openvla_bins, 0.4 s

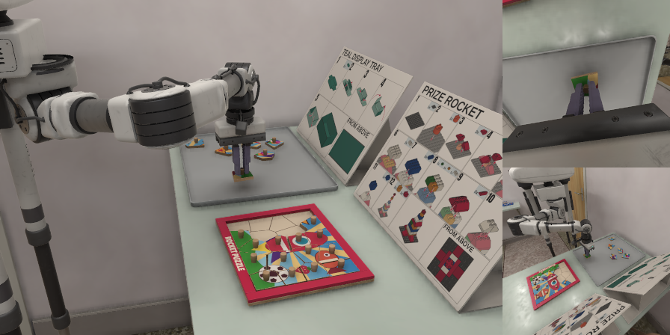R -23 3 1152, 2 91 41, -96 14 -25, 11. Base. Camera 526, -2 -91 -41

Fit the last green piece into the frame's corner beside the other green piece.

128 126 107 127 61 99 0 128 128 128
